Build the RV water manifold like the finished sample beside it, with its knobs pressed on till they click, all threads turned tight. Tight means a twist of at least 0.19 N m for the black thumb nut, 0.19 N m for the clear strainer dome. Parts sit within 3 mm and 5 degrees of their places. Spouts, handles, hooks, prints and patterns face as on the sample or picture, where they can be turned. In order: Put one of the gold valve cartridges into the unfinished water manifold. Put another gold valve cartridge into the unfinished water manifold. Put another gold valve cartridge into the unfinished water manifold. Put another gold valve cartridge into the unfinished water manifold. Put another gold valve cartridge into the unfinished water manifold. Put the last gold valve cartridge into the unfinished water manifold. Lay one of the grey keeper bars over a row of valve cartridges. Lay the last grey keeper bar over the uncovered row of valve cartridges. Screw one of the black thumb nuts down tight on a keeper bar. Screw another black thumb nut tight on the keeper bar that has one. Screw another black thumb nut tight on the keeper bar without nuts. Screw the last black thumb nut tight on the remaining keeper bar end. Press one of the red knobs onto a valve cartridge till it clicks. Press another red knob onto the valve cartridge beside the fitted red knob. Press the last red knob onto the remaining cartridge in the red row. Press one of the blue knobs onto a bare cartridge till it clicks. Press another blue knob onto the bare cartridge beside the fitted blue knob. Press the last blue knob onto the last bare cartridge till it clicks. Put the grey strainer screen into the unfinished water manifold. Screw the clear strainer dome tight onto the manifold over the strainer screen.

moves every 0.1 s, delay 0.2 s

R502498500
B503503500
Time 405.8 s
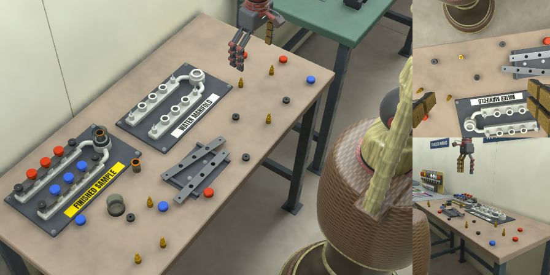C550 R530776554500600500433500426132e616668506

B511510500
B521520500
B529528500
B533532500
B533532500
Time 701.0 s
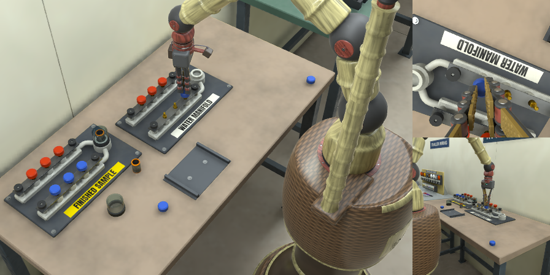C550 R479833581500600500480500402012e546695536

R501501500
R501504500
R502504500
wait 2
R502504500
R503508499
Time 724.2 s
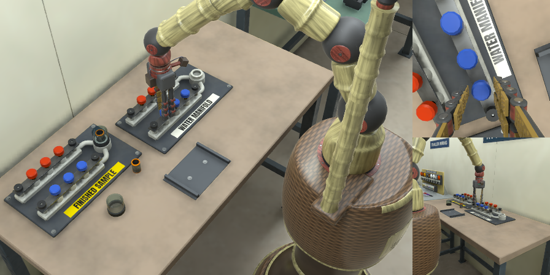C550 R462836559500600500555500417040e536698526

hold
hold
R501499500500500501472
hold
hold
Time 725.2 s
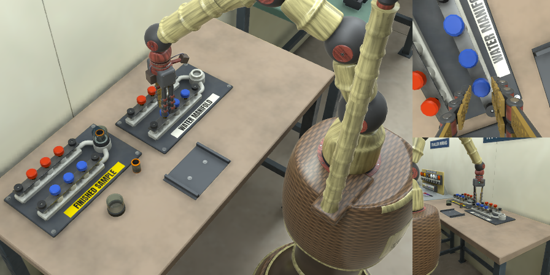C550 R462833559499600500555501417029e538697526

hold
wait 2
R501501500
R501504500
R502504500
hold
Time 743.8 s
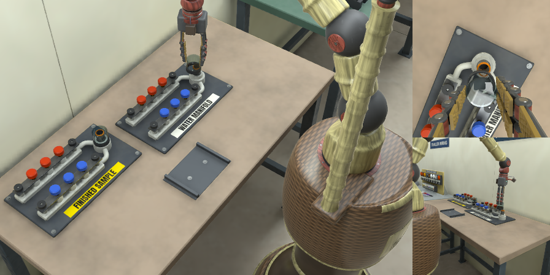C550 R486826611500600499599500485048e550698549

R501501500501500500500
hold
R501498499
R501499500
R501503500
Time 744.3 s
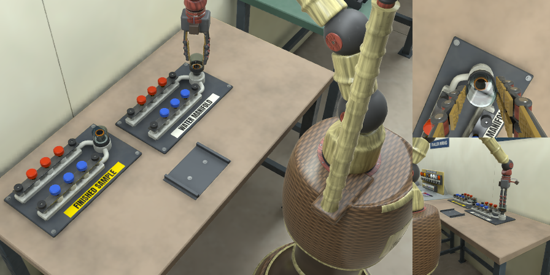C550 R488829615500600500599500487048e550700552

R501509499500501500500
R501512499500508500500
R501513499500515501500
R501512500500518501500
R502511500500518500500
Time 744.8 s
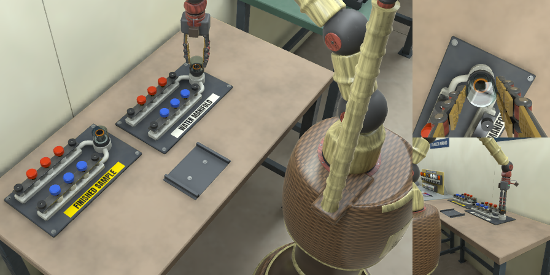C550 R488832615500600500598500482048e549702553

R501506500501511500500
hold
R501505500500501500500
hold
hold
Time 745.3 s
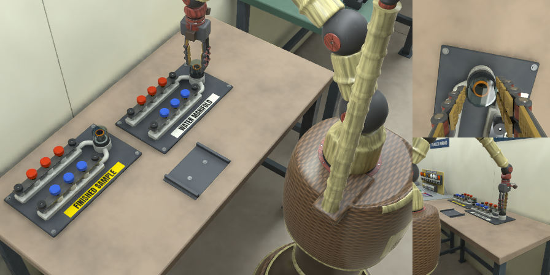C550 R488836614500600500592500460048e548703554

R502501500500494501500
R502496500500489501500
R502489500500486500500
R502483500500485501500
R502475500500487501500
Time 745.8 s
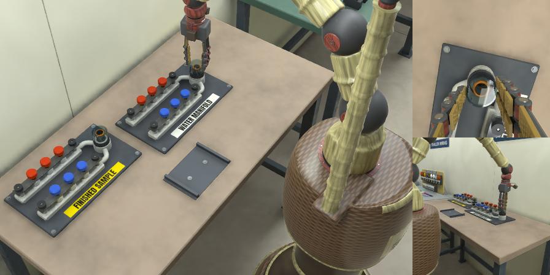C550 R488836615500600500594500466048e548703554

R502469500501490500500
R502470499501493500500
R502487498
R500496500
hold
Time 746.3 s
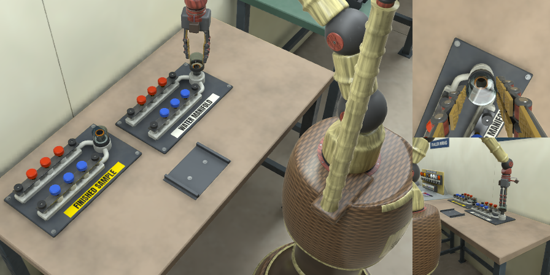C550 R488826614499600501599501486048e551698550

hold
hold
hold
hold
hold
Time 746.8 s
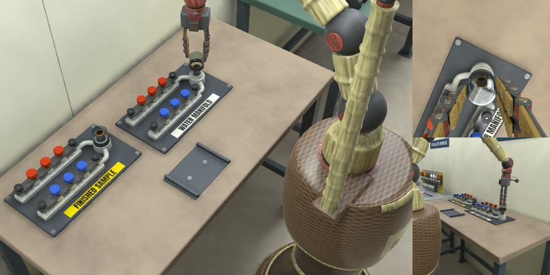C550 R488826615499600500599501486048e551698550

R502499500
hold
hold
R501498499
hold
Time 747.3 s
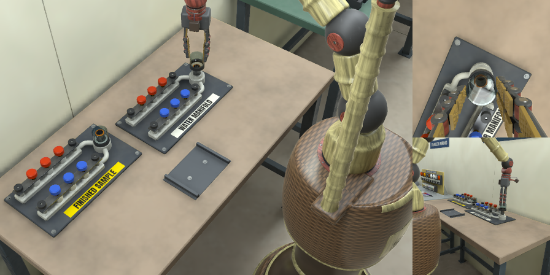C550 R488826614499600500599501486048e551698550

R501501500
R501507500
R500512500500504500500
R500514500500511500500
R501514500500517500500
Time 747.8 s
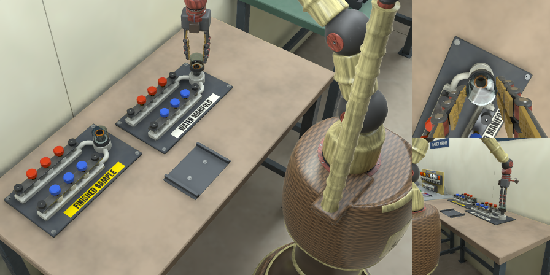C550 R488828614499600500599501486048e551699551

R502512500500519500500
R502508500500515500500
R501503500
hold
hold
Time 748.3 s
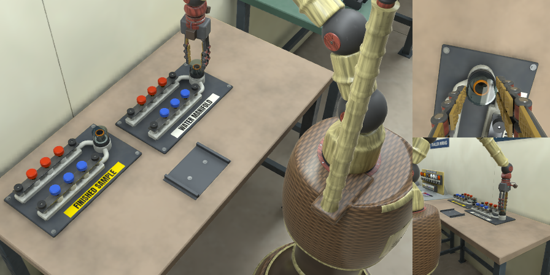C550 R488835614500600500592500460048e548702553

R501500500500522500500
R501500500500544500500
R501500500500554500500
R501500500500555500500
R501500500500555500500
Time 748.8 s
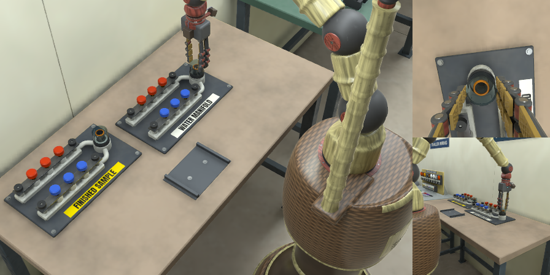C550 R488835614500600500569500427048e548703553

R501500500500554500500
R501500500500554500500
R501500500500555500500
R501500500500555500500
R501500500500555500500
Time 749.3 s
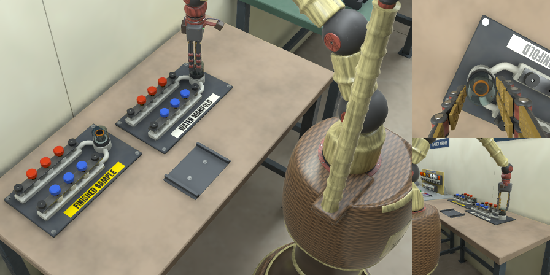C550 R488835614500600500477500403048e548703553

R501500500500554500500
R501500500500554500500
R501500500500555500500
R501500500500555500500
R501500500501555500500
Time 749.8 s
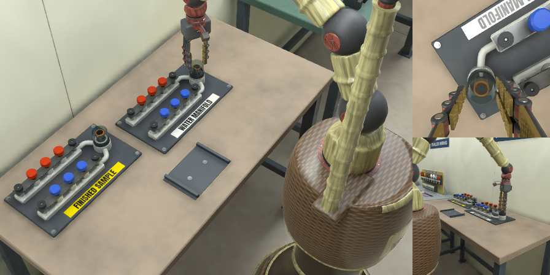C550 R488835614500600500406500466048e548703553

R501500500501555500500
R501500500500554500500
R502500500500554500500
R502500500500555500500
R502500500500555500500
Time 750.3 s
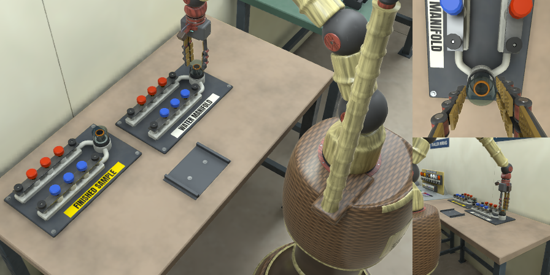C550 R488835614500600500420500560048e548703553

R502500500500555500500
R502500500500555500500
R502500500500555500500
R502500500500552500510
R502500500500540500500
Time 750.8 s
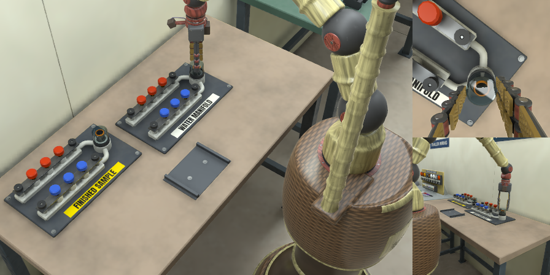C550 R488835614500600500506500600048e548703553

R502500500500526500500
R502500500500513500500
hold
hold
hold
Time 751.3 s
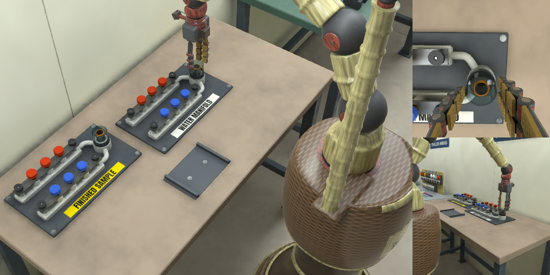C550 R488836614500600500556500583056e548703553

hold
hold
R501499499500478500500
R501500500500455500500
R502500500500445500500
R502500500500444500500
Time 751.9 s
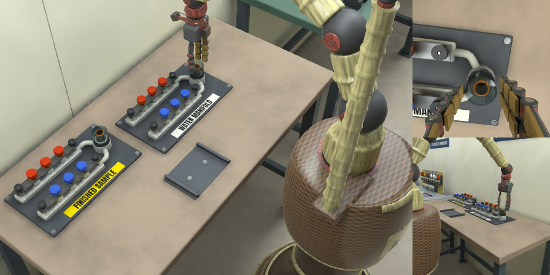C550 R488836614500600500537500593058e548703553

R501500499500444500500
R501500499500444500500
R501500500500445500500
R502500500500445500500
R502500500500444500500
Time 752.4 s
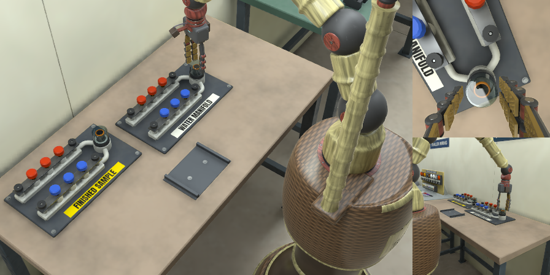C550 R488837614500600501440500580058e548703553

R502499500500444500500
R501499500499444500500
R501500499499445500500
R501501500500445500500
R501500500500444501500
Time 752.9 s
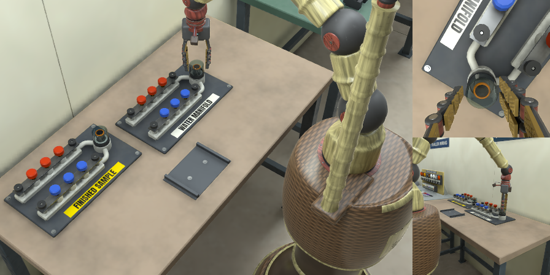C550 R488837614500600500400500491058e548704554

R501500500500444501500
R502500500500444500500
R502500499501444500500
R501500499500445500500
R501500499500445500500
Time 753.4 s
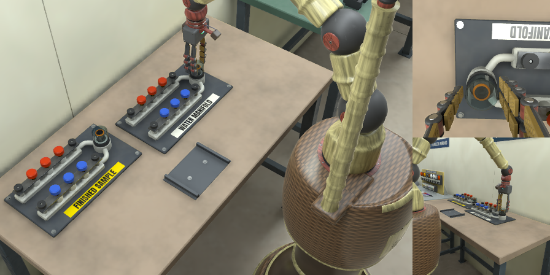C550 R488838614500600500456500410058e547704554

R501500500500444500500
R501500500500444501500
R501500500500444501500
R502500500500445500500
R502500500500445500500
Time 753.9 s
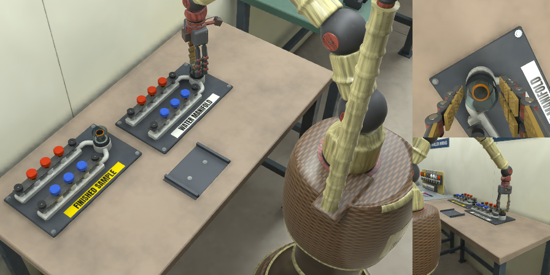C550 R488839614500600500553500415058e547705554

R501500500500444500500
R501500499500444501500
R501500499500444501500
R502499500500447500486
R501499500501459500500
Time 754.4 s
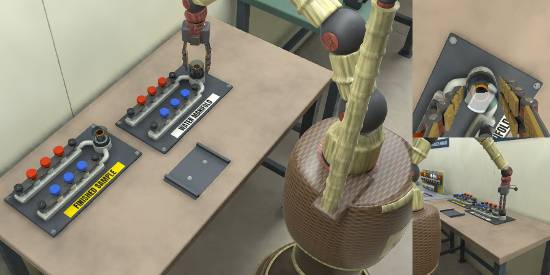C550 R488840614500600500600500500058e547705555

R501499500500474500500
R501499499500488500500
hold
hold
hold
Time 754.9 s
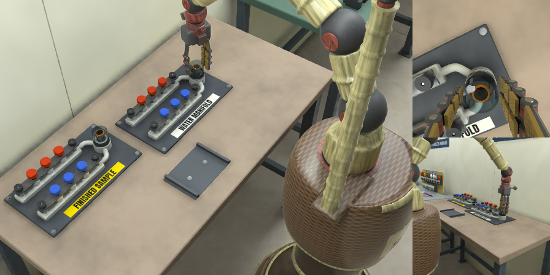C550 R488840614500600500586500551058e547705555

hold
hold
hold
hold
R502499500500500500494
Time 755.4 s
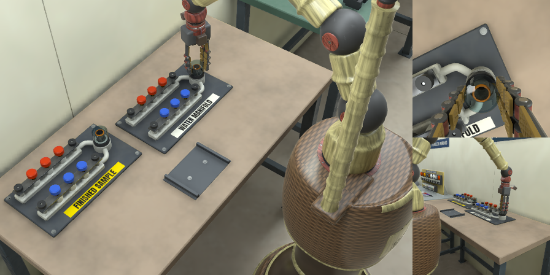C550 R488840614500600500586500551048e547705554

R502499501
hold
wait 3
R502499501500522500500
R502499501500545500500
R502499501500555500500
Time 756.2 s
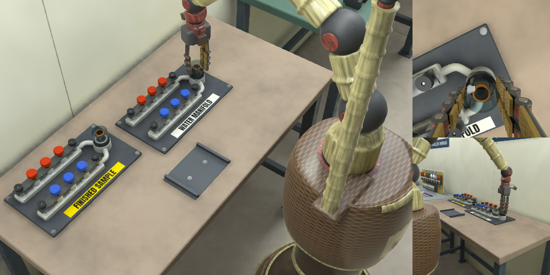C550 R488840614500600500587500549048e547705555

R502499501500556500500
R502499501500556500500
R502499501500556500500
R502499501500556500500
R502499501500557500500
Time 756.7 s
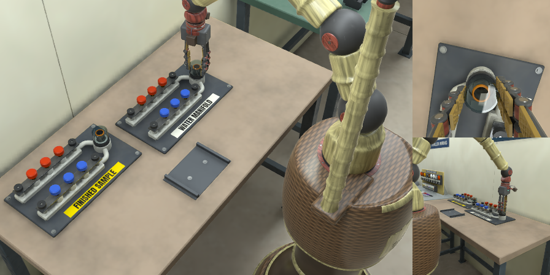C550 R488841614500600500589500454048e547705555

R503499501500557500500
R503499501500556500500
R503499500500556500500
R503499500500556500500
R502499500500556500500
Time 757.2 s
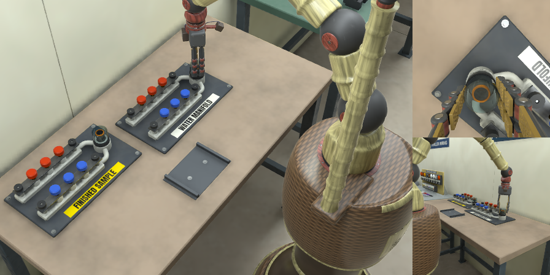C550 R488841614499600500508500400048e547705555

R502499500500557500500
R502499500500557500500
R502499500500556500500
R502499500500555500500
R502499500500555500500
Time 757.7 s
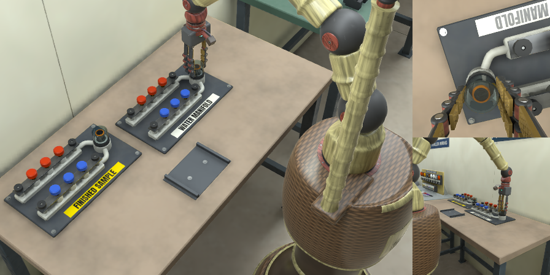C550 R488841615499600500419500442048e547705555

R502499500499556500500
R502499500499556500500
R502499500500556500500
R502499500500556500500
R501499500500556500500
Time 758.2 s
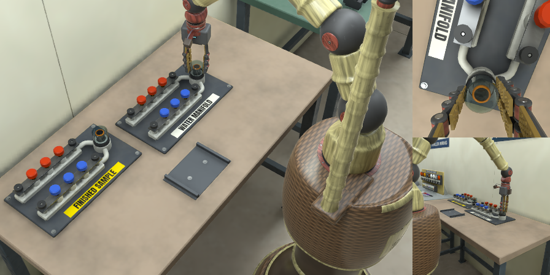C550 R488841615499600500408499538048e547705555

R501499500500555500500
R501499500500555500500
R501499500500556500500
R501499501500556500500
R501499501500553500510
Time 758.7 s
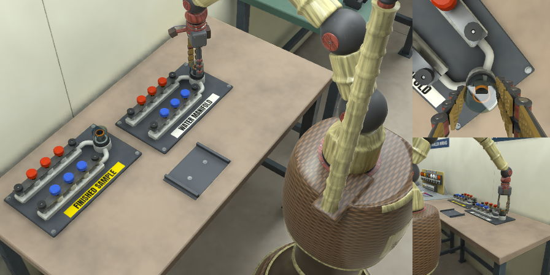C550 R488841614499600500484500599048e547705555

R501499501500541500500
R501499501500526500500
R501499501500513500500
hold
hold
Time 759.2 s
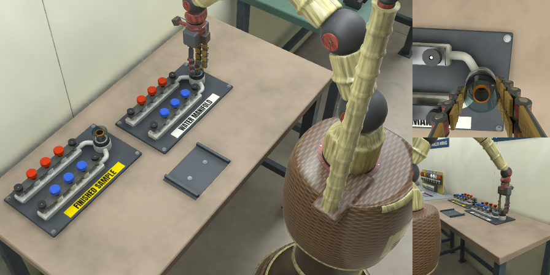C550 R488841614500600501554500584049e547706555

hold
hold
hold
hold
R501498500500477500500
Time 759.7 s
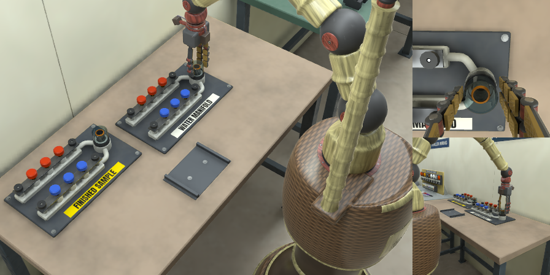C550 R488841615500600501555500583058e547706555

R502498500500455500500
R502498500500445500500
R502499499500444500500
R501499499500444500500
R501498499500445500500
